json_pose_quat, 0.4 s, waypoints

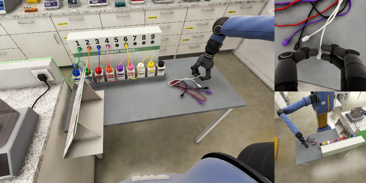R 683 -624 844, 0 0 -100, 97 23 0, 5, tips 0 -16 158, 15 10 160, -15 12 160. Base. Camera 130 -29 1504, 62 -16 -77, -25 -97 -1
{"arm": {"position": [0.683, -0.624, 0.844], "rotation": [0.003, 0.622, 0.783, 0.000], "gripper": 0.005, "thumb": [0.000, -0.016, 0.158], "index": [0.015, 0.010, 0.160], "middle": [-0.015, 0.012, 0.160]}, "base": [0.000, 0.000, 0.000]}

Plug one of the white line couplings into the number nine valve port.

{"arm": {"position": [0.683, -0.626, 0.969], "rotation": [0.094, 0.465, 0.880, -0.002], "gripper": 0.000, "thumb": [0.000, -0.004, 0.151], "index": [0.015, 0.001, 0.155], "middle": [-0.015, 0.001, 0.154]}}
